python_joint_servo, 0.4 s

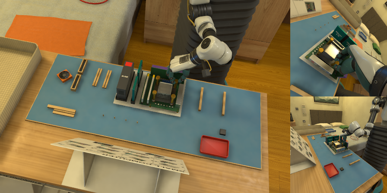R joints 22 -4 84 -42 -111 91, 445 -310 99, 0 0 -100, -22 -98 0, 9, tips 15 34 124, 24 58 126, 6 58 125, -11 43 56, -22 42 51. Torso joints 454. Base. Camera 1174 -599 1113, -54 12 -83, 14 99 5
arm.servo_j([0.389, -0.068, 1.464, -0.741, -1.931, 1.582])
arm.gripper.move(0.009)
arm.move_thumb(0.015, 0.034, 0.124)
arm.move_index(0.024, 0.058, 0.126)
arm.move_middle(0.006, 0.058, 0.125)
arm.move_ring(-0.011, 0.043, 0.056)
arm.move_little(-0.022, 0.042, 0.051)
torso.move(0.454)
base.move(0.000, 0.000, 0.000)

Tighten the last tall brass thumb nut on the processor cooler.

arm.servo_j([0.262, -0.063, 1.659, -0.698, -1.720, 1.184])
arm.gripper.move(0.011)
arm.move_thumb(0.015, 0.032, 0.124)
arm.move_index(0.024, 0.060, 0.126)
arm.move_middle(0.006, 0.060, 0.125)
arm.move_ring(-0.010, 0.043, 0.056)
arm.move_little(-0.021, 0.041, 0.051)
